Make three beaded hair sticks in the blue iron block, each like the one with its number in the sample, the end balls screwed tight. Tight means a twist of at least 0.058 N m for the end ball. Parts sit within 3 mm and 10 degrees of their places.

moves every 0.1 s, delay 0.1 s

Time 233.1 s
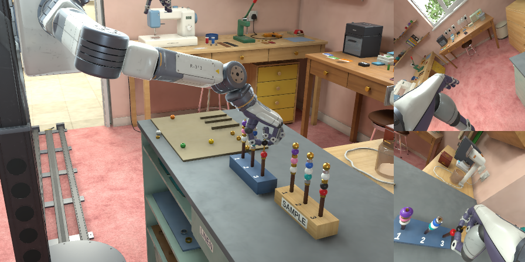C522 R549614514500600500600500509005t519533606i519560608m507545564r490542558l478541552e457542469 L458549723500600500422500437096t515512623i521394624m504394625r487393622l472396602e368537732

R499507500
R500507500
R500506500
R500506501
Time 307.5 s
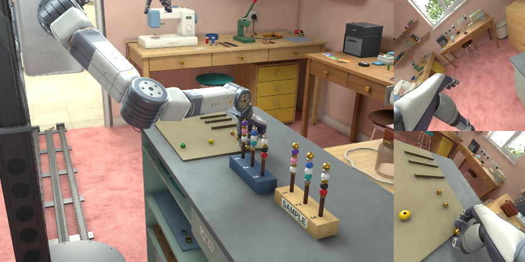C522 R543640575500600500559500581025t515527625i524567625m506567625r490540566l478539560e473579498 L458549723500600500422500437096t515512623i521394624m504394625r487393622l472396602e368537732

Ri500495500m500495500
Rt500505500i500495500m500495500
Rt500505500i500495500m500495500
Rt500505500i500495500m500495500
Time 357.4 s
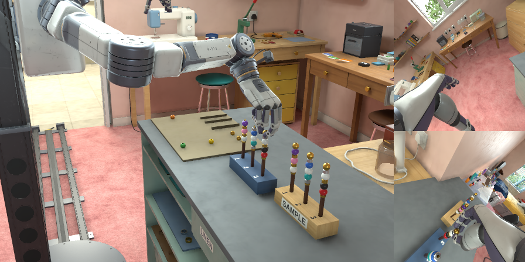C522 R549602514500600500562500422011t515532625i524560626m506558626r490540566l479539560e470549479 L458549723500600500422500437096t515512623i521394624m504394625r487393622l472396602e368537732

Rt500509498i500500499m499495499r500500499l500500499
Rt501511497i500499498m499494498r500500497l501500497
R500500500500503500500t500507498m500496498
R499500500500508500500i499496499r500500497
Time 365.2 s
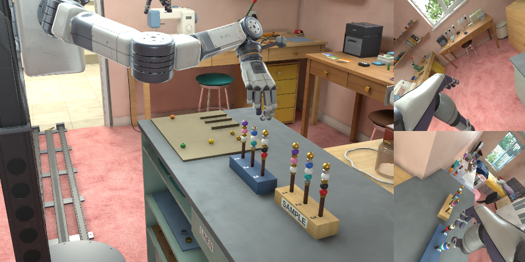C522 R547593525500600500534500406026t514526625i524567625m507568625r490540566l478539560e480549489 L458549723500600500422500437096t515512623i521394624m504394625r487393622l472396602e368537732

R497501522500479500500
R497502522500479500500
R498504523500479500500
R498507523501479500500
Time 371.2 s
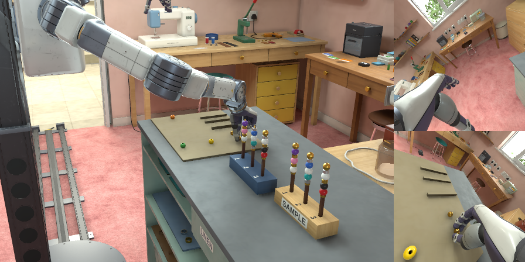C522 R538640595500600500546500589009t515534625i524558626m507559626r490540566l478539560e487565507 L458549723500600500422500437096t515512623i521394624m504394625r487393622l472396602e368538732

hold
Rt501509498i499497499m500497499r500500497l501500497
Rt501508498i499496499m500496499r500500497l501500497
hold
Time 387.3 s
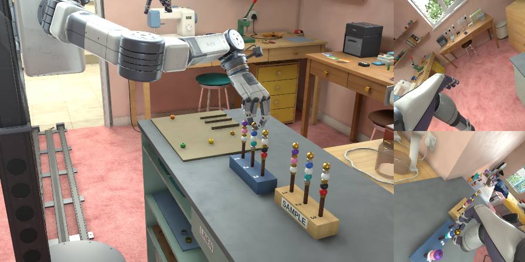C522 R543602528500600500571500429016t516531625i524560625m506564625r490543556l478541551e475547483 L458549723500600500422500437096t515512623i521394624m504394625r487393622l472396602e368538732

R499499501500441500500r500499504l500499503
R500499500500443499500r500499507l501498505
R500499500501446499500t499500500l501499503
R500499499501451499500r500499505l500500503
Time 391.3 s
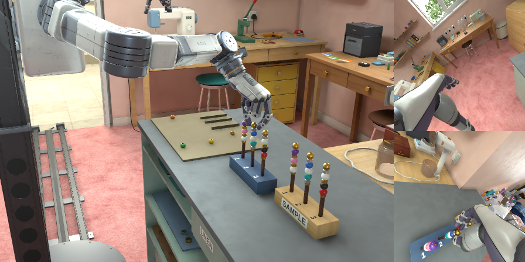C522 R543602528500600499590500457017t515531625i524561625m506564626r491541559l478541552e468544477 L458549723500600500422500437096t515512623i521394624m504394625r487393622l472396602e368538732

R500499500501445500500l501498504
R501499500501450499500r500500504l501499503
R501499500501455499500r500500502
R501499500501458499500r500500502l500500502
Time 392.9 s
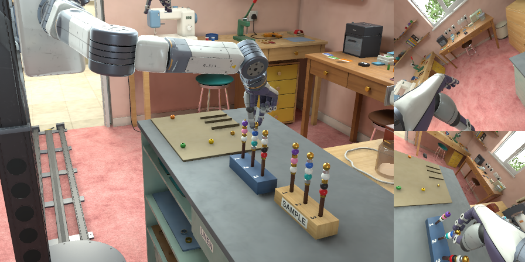C522 R543602528500600500542500591009t516533624i524553626m506561625r490540566l479539559e462542472 L458549723500600500422500437096t515512623i521394624m504394625r487393622l472396602e368538732

Ri499499499m500496499r500500497l501501498
R500500499500503500500
R501500499500510500500t500506498i499498499m500495498r500500497l501500497
R500501499500519500500t500507498i499497499r500500497
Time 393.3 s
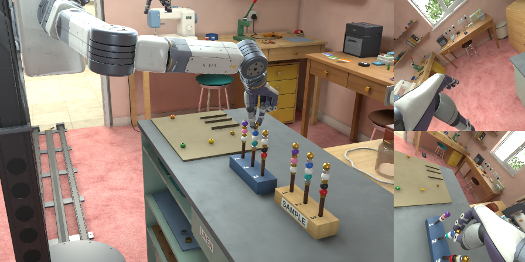C522 R543602528500600500543500590006t516535624i523553625m506561626r490540564l479539557e462542472 L458549723500600500422500437096t515512623i521394624m504394625r487393622l472396602e368538732

R500501500500529500500t500508497m500494498l500500498
R499500500500536500500r500500497l500500498
R499500500500539500500t501509497i500497499l500501498
R500501501500540500500t501510497m500492497r500501497l500501498
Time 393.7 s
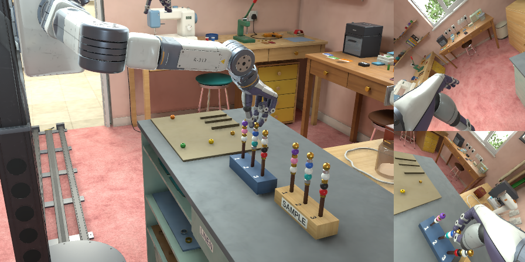C522 R543602528500600500570500571005t515536624i523552625m506561626r490540561l479539555e458540469 L458549723500600500422500437096t515512623i521394624m504394625r487393622l472396602e368538732

R500501501500541500500t501511497i499496499l500501498
R500501500500543500500i499497499r500501498l500501498
R501500500500546500500m499491496r500501498e513503506
R501501500500550500500t501511496l500501499
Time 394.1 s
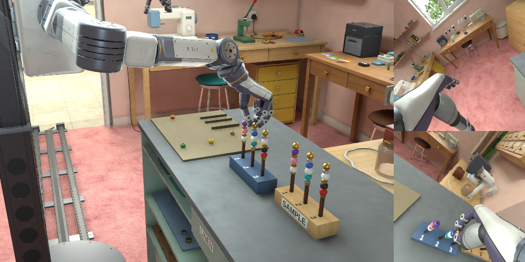C522 R543602528500600500598500520004t516537624i523551625m507561626r490541557l478541552e457539469 L458549723500600500422500437096t515512623i521394624m504394625r487393622l472396602e368538732

R502501500500555500500
R501501500500558500500r499502499
R501500500500559500500e539513530
R501500499500560501500
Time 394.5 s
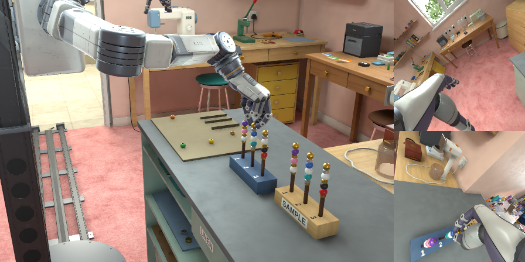C522 R543602528501600501587500451003t516537624i523550624m506560625r490542556l478542551e466543475 L458549723500600500422500437096t515512623i521394624m504394625r487393622l472396602e368537732

R501500500500559501500
R500501500500556501500
R499501501499545501500
R499500501499529502500t500508498i500499500m500493498
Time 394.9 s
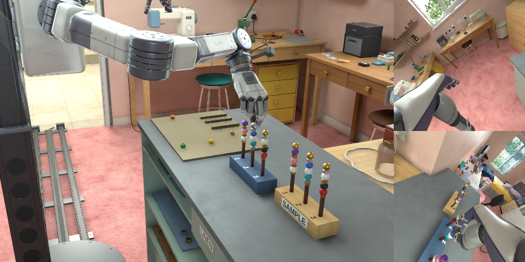C522 R543602528502600501531500405003t516537624i523550624m506560625r490543556l478542551e479548488 L458549723500600500422500437096t515512623i521394624m504394625r487393622l472396602e368538732

R499500500500507502500t500502499m500498499
R499501500500487501500t500499500i500501500m500501500
R499501499500466500500t500497500i500504500m500503500
R499501499500451500500t500496500i500505500m500505500
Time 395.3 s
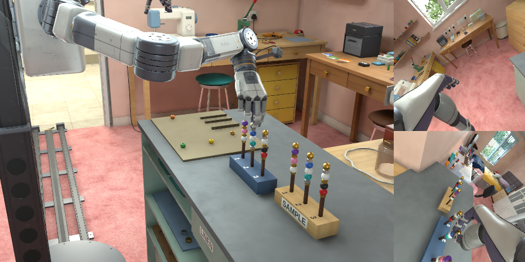C522 R543602528500600500527500404005t516535624i523551624m506561626r490543556l478542551e482549492 L458549723500600500422500437096t515512623i521394624m504394625r487393622l472396602e368538732

R499500499500443500500e466482463
R499500500500440500500m500499500
R500499500500440500500i500501500
R500499500500441500500m500498500
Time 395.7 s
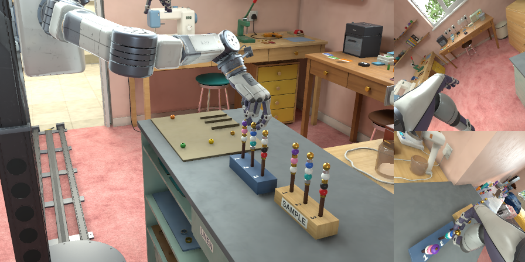C522 R543602528499600500584500446013t516532624i523555625m506564626r490543556l478542551e471544479 L458549723500600500422500437096t515512623i521394624m504394625r487393622l472396602e368537732

R500499500501444499500
R500499500501446499500i500505500r500499502l500499501
R500499499501451499500t499500500i500506501r500498504l501498503
R500499499501455499500r500499503l500499502
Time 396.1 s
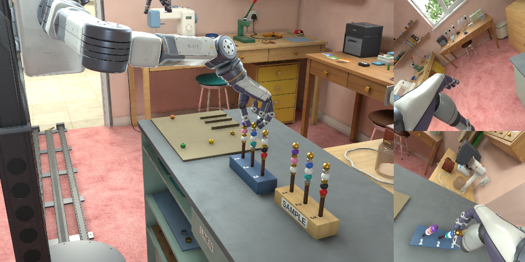C522 R543602528499600499599501514014t516532624i523558624m506563626r490542557l478541552e459540470 L458549723500600500422500437096t515512623i521394624m504394625r487393622l472396602e368537732

R501499500501458499500i500503501r501497504l501499505
R502499500501459500500t500499500r500499505
R502499500501459500500m501500500l500500503
R501499500501460500500t500504501i501495500m501495500r500501504l500499503
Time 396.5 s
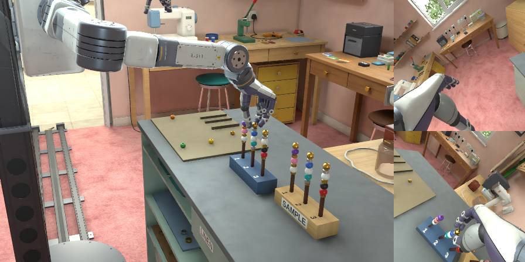C522 R543602528500600499581501559016t515532624i523562626m506563626r490539562l479540556e457539469 L458549723500600500422500437096t515512623i521394624m504394625r487393622l472396602e368537732

R500500500501466499500
R500500501501474499500i500494500m500494500r500500502
R500500500t500500499i500494499m500499499
R500500500500497500500i500494500
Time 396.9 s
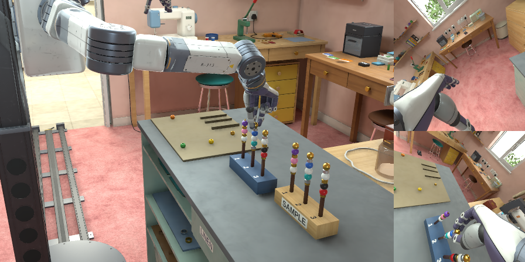C522 R543602528500600501545499589009t516533625i524557626m507559626r490540566l478539559e461541472 L458549723500600500422500437096t515512623i521394624m504394625r487393622l472396602e368537732

R500500499500508500500t499506499i500499500m500497499
R500500499500517500500t500512498i499499499m499494499r500500499l501501499
R500500500500527500500t501514497i499498498m499493498r500500497l501500497
R499501501500535501500t501512496i499497498l501500497
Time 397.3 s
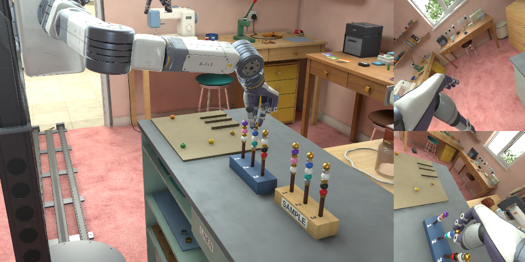C522 R543602528500600500556499583007t515535625i524554625m506559626r490540565l479539559e460541471 L458549723500600500422500437096t515512623i521394624m504394625r487393622l472396602e368537732

R499501500500539501500i499496499m500492497r500500497l501500497
R500501500500540500500t501512496i499496499m500491496r500500497l501500497
R500501500500540500500t501513496m500490496
R500501501500541500500t501514495i499496498r500500497l500500498
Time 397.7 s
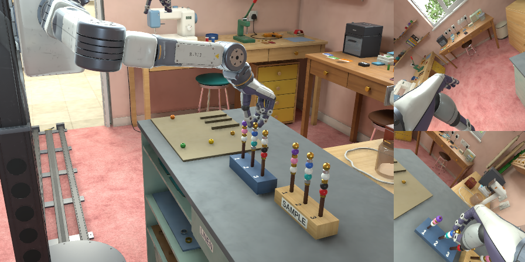C522 R543602528500600500589500546005t516536625i524553625m506559626r490540561l479539555e457539469 L458549723500600500422500437096t515512623i521394624m504394625r487393622l472396602e368537732

R501501500500545500500r500501497l500500498
R501501500500549500500l500501498e520506511
R501501500500554500500r500501498
R501500501500557500500
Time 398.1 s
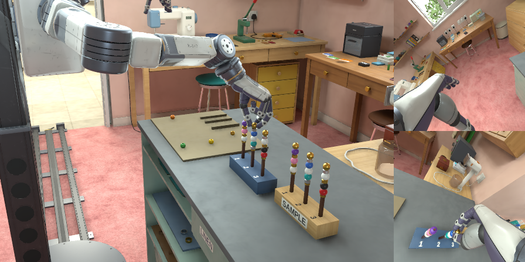C522 R543602528500600500599500489005t516536624i524553625m507559626r490540558l479540552e459540470 L458549723500600500422500437096t515512623i521394624m504394625r487393622l472396602e368537732

R501501500500558500500
R501501500500558501500r499501499l500501499
R500501500500559501500e540513538
R500501501500558502500
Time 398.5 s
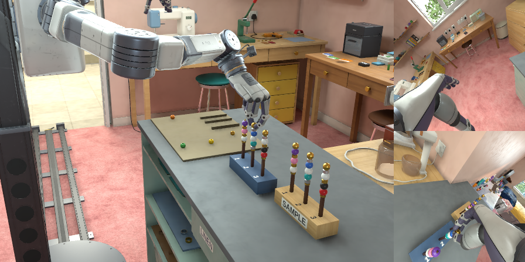C522 R543602528501600501566500424005t516536624i524553625m507559626r490541557l479541552e472545480 L458549723500600500422500437096t515512623i521394624m504394625r487393622l472396602e368537732

R500500501499547502500t500514496i499497499r500501499l500501499
R500500501499532502500t500511496m499492496
R499500500500511501500t500504499i500499500m500497499
R499501500500492500500t500499500i500501500m500501500r500499501l500499501
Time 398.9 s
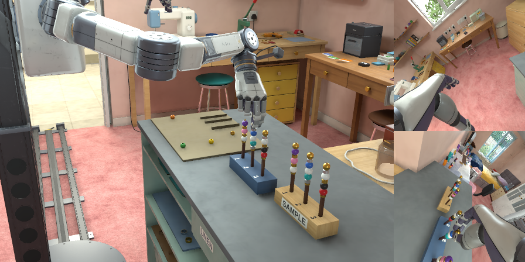C522 R543602528500600500519500402005t516536625i524553625m507559626r490542556l478542551e482549492 L458549723500600500422500437096t515512623i521394624m504394625r487393622l472396602e368538732

R499501499500470500500t500497500i500503500m500503500
R500501500500453500500t500496500i500505500m500505500
R500500499500443500500t500496499i500508500r500500502l500500502
R499500500500441500500m500502499r500501504l501499503
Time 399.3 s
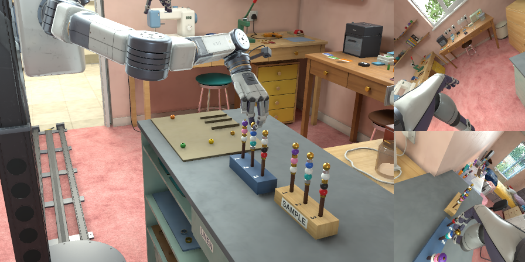C522 R543602528500600500554500416013t516532625i524557625m507563626r490541557l478541552e478548487 L458549723500600500422500437096t515512623i521394624m504394625r487393622l472396602e368538732

R499499500500441500500t499500500m500499499r500499506
R499499500500441500500r500499503l501499505
R500499500500443499500i500501501r500500502
R500499500501446499500r500500502l500499504
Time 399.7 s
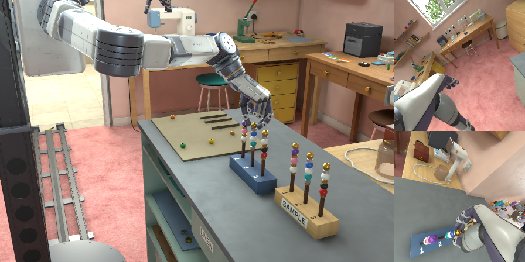C522 R543602528499600499595501468017t515530624i524562625m507563625r490540562l479540555e465543474 L458549723500600500422500437096t515512623i521394624m504394625r487393622l472396602e368538732

R500499500501450499500l500500502
R501499499501454500500r500500502
R501499499501458500500r500500502
R502499499501459500500
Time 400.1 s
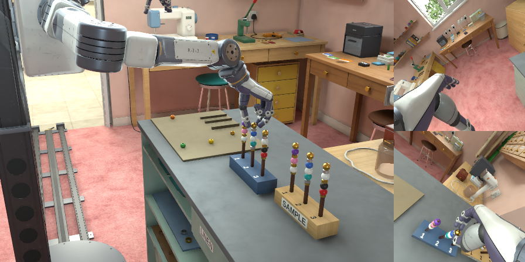C522 R543602528499600499592501539017t515531625i524563626m507563625r490540565l479539559e457539469 L458549723500600500422500437096t515512623i521394624m504394625r487393622l472396602e368538732

R501499500501459499500
R501499501501460499500t500504500i500495500m500497500e512503506
R501500500501465499500t500506500i500494500m500495500
R501499501501472499500i500493500m500495500
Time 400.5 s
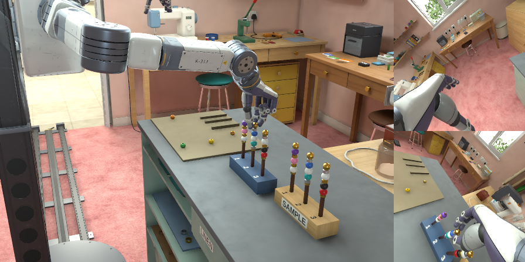C522 R543602528500600500560500580013t515533625i524561626m507561625r490540566l479539559e459540470 L458549723500600500422500437096t515512623i521394624m504394625r487393622l472396602e368538732

R500500500500482500500t500501500i500493500m500499500
Ri500493499
Rt500506498i499498499m500497499
Rt500512497i499498498m499495498r500500498l500500498
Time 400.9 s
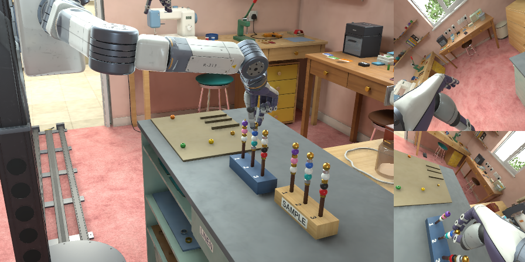C522 R543602528500600500542500591008t515533625i524553626m507560626r490540566l479539559e462541472 L458549723500600500422500437096t515512623i521394624m504394625r487393622l472396602e368537732

Ri499500499r500500497
Ri499497499m500494498l501500497
Rm500493497r500500497
R500501500500503500500r500500497l501501498
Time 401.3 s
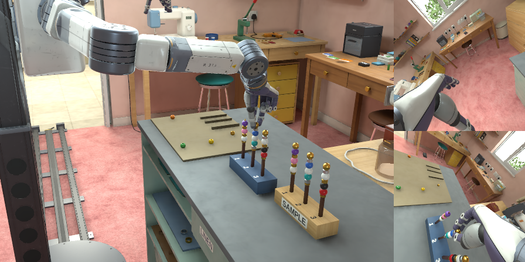C522 R543602528500600500542500591006t515536625i523554625m506560626r490540563l479539557e462541472 L458549723500600500422500437096t515512623i521394624m504394625r487393622l472396602e368537732

R500501500500510500500t500509497l500500498
R500501500500520500500r500500497l500500498
R499501500500530500500
R499501500500537500500i500498499r500501497l500501498
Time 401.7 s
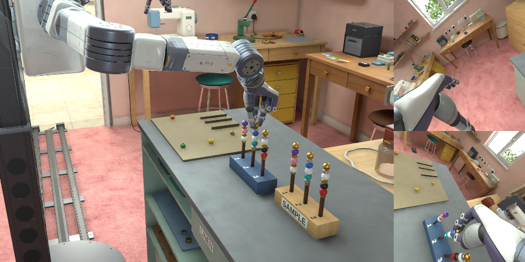C522 R543602528500600500557500582005t515536625i523554625m506560626r490540560l479540554e461540471 L458549723500600500422500437096t515512623i521394624m504394625r487393622l472396602e368537732

R499501500500539500500t501510497l500501498
R500501500501540500500t501512496i499497499m500492497l500501498
R501501500501541500500t501513495i499496498r499501498
R501501500500543500500l500501499
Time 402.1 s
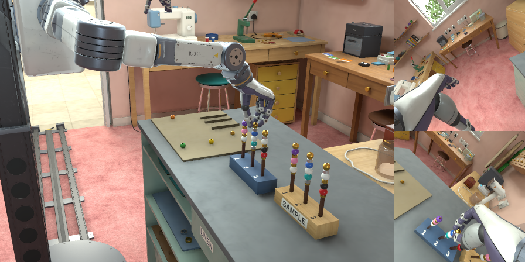C522 R543602528500600500589500545005t515536624i523554625m506560626r490541557l478541552e456538469 L458549723500600500422500437096t515512623i521394624m504394625r487393622l472396602e368537732

R501501501500547500500m499491496r500501499
R501501501500551500500i499497499r500502499e522507512
R501501500500556500500
R501500500500558501500
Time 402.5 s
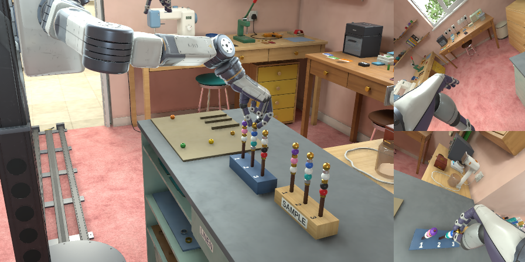C522 R543602528500600501599500485004t516537624i523553625m506560625r490543556l478542551e460540471 L458549723500600500422500437096t515512623i521394624m504394625r487393622l472396602e368537732

R501501500500559501500
R501501500499560501500
R500501500499560501500
R499501500499555501500e534510537
